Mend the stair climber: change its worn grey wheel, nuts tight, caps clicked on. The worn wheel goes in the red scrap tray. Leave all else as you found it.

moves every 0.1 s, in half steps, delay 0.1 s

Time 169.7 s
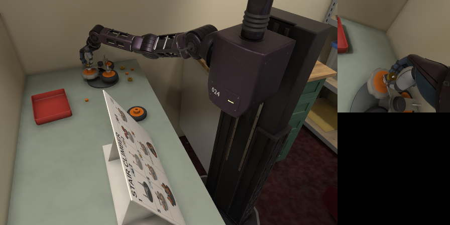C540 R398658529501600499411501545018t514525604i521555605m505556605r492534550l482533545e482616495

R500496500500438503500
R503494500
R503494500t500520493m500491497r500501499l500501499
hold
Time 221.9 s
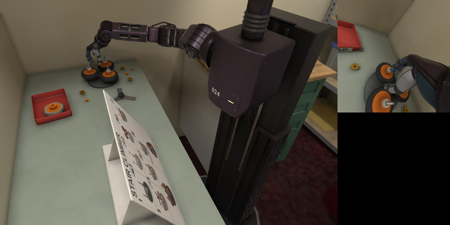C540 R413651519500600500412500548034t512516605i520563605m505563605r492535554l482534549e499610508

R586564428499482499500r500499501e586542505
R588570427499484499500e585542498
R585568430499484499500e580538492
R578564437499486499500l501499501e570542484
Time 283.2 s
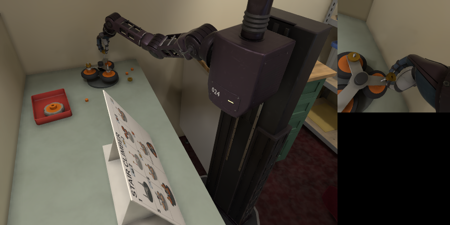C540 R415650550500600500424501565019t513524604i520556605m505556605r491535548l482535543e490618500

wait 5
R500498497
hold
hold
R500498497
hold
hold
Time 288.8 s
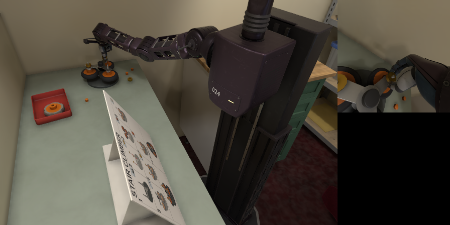C540 R415658549500600499489501599018t509524604i519555605m505554604r492534551l482533545e479618492

Rt501500500i500501500m500500499r500500501l500500501
R502498496501490499500t502498500i500503500m500502500
R502498496500456500500t502496500i500505500m500504500
R506498497500434500500m500502500
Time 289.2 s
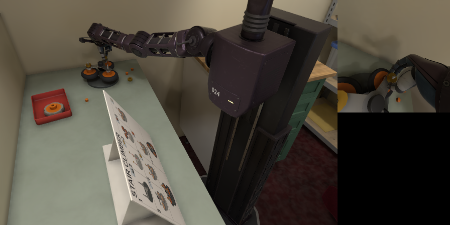C540 R415658549500600500501500600023t509522604i520557605m505558605r492534551l482533546e472611489

R506498500500422500500i500501500
R504498499500404500500
R503498497500386500500t503504500i500496500m500496500r500500504l500500504
R503498500501378501500i500496500
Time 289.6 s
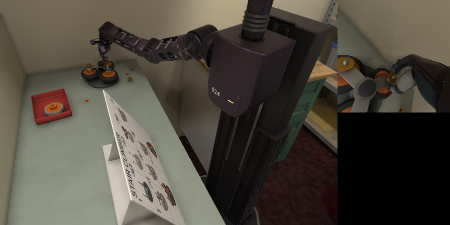C540 R415658549501600499444501583027t510520604i520559605m505559605r492534551l482533546e485621495

R501498499500384503500i500496500m500496500
R500498497500424503500t501501500i500499500m501500500
R499498496500472500500t500509498i499495499m500497499r500500499l500500499
R502498496501534499500t500518495i499492498m500493497r500500497l501500498
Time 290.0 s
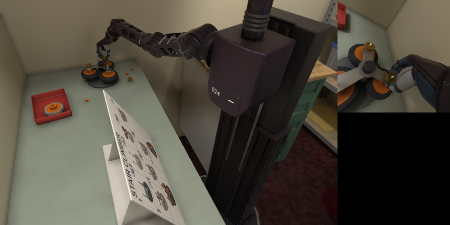C540 R415658550500600500405500532022t513522604i520557605m505556605r492534555l482533550e488617500

R502498496500584500500t500514496i499495498m500495498
R502500496500614500500t501515496i499494498m500493498r500500498l501500498
R499500496500624500500t502516495i499492498m500491497r500500498l500500498
R499498496500612500500t502518495i499491498m499490497r500500498l500500498
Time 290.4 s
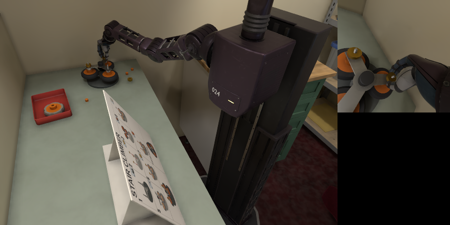C540 R415658549500600499438501578019t512524604i520556605m506556605r492534552l483533547e489622497

R500498497501594501500t503519494m499489496r500500498l500500498
R500498497500578500500r500500498
R502498496501566499500t503514496i499495499m500493498
R503498497501542499500t501504499i500499499m500498499r500500501
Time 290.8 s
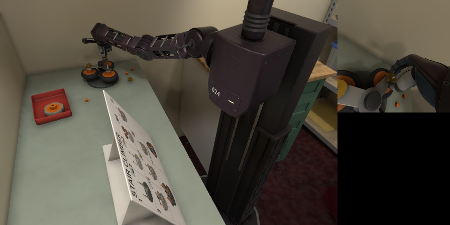C540 R415658549500600500496500600018t511524604i521554605m505556605r492534550l482533545e477616491

R502498496500510500500t500499500i500502500m500501500l500500501
R502498496499472501500t500497500i500504500m500503500
R504500496497444500500t501496500i500504500m500503500
R507500499500432500500
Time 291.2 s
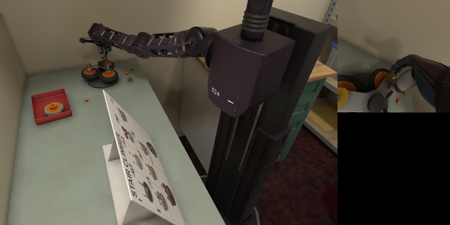C540 R414658549500600500495500600024t510522604i521557605m505559605r492534551l482533546e474613490

R506498500500418500500r500500501l500500501
R504498499500396500500t501499500i499501500r500500502
R504498499500380500500t501505501i499496501m501495500r500500504l500500504
R503498500499378501500i499497501
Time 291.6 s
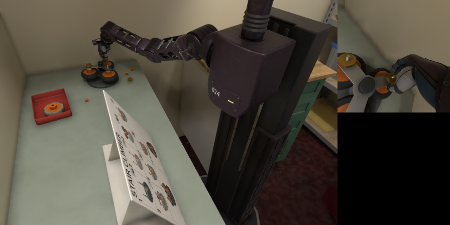C540 R415658549501600500437501578028t512519604i520559605m505560605r492533552l482533547e486621496

R499498499500398503500t501505500i500496500m500495500
R497498497500442503500t501504499i500498499m500499499
R500498494500498500500t502512496i499495498m500496498r499501499l500500498
R502498496499558499500t502519494i499493498m500494497r500500497l501500498e506530486
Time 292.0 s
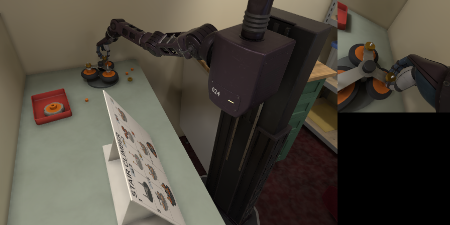C540 R415658550500600500405500532021t512522605i520556605m505555605r492534555l482533550e488616500

R502498496501600499500t502516495
R500498494503624500500t502516495i499492498r500500498l501500498
R497498494501622501500t503518493i498491497m499493497r500500498e448498461
R499498496501602501500r500500498l500500498
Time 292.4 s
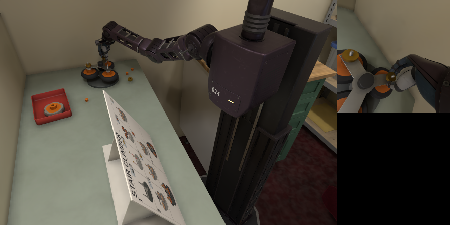C540 R415658549500600499446501584018t511524604i520556605m505555604r492534552l483533547e488622496

R499498496501580499500r500500498l500500498
R497496497501570499500r500500498
R500496497500558500500t503511497i500495499m500496499r500500499
R501496499500534500500t501502500i500499500m500499500r500500501l500500501
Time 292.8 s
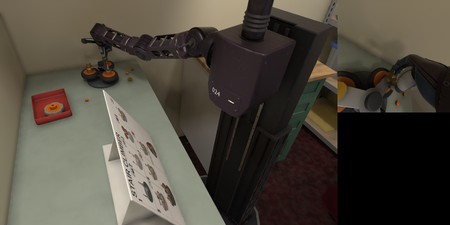C540 R415658549500600499499501600018t510524603i519555605m504555604r492534550l482533545e476616490

R500496497500500500500t501498500i500502500m500501500
R502498496500460500500t501497500i500504500m500503500e534550510
R504498496500434500500
R508498500500420500500
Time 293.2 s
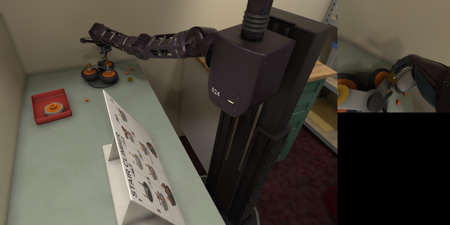C540 R414658549500600499491501600025t510521604i520558605m504559605r492534551l482533546e474614489

R506498500500400500500i500499500e562532535
R504500499500384500500t503504501i500497501m501496501r499500505l500500504
R503498500501374501500
R501496499500384503500i500496500m501496500
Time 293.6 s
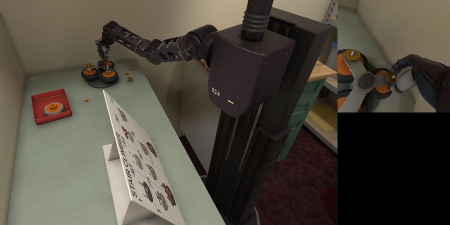C540 R415658549501600499428501569023t511522604i520558606m505557605r492533554l482533549e486623495

R500496497500424503500t501506499i500497499m500498499r500501500
R499498496501478501500t500514495i499493497m500495497r500500498l500500498
R500498494501542499500t501521492i499490497m499492496l501500498
R500498494500590497500r500500498l501500498
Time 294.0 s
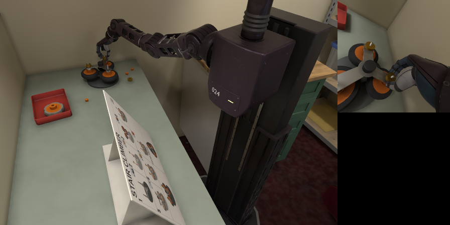C540 R415658550500600500407500535019t512523604i520556605m505555605r491534554l482533549e487617499

R500498494500618500500t502520493i499490497m500492497r500500498l501501498
R499498496501626501500i498489497r500500498
R499498496501614501500r500500498l500500498
R499496496503592500500t506519493r500500498l500500498
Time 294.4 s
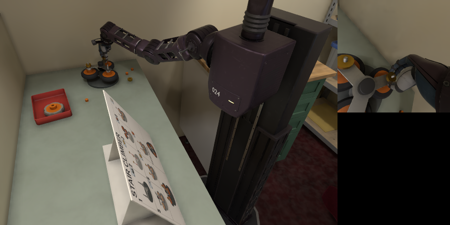C540 R415658549500600499459501591017t509525604i521555605m505554604r491534552l482534547e485622494

R497498494501580499500
R499496496501562499500r500500498l500500498
R501496499500534500500
R501496499t508519494r500501498l500501498
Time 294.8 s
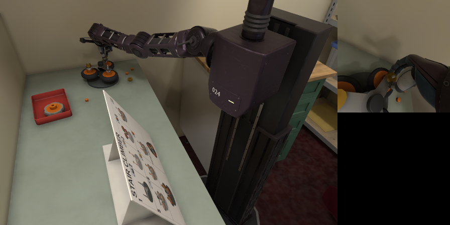C540 R415658549500600499507501600017t508525604i520555605m505555604r492533549l482534545e473612489

hold
Rt509520493
Rt507515495i498493498m500494498
Rt502505499i499498500m500498500
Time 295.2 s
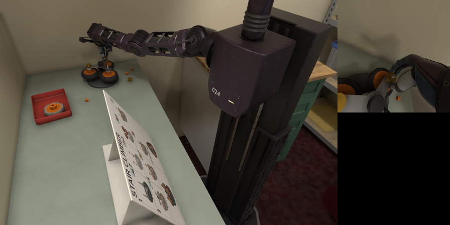C540 R415658549500600499508501600018t509524604i520555605m505554604r492534548l482535543e471610488

R499496496503496500500t499499500i500501500m500501500
R499498496501470501500t499497500i501503500m500503500
R502498496500442500500t500496500i501504500m500504500
R506498497500426500500
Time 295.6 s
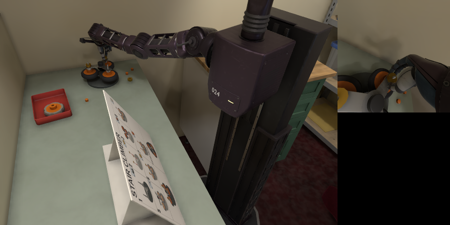C540 R414658549500600500495500600024t508522604i520557605m505558605r492534548l482535543e473613489

R506498497500408500500i500501500
R504498499500390500500t504502500i499498500m500498500r500499505l500498505
R503498500500380500500t504505500i499495500m500496500r500499508l501498507
R503498500501380501500m500496500
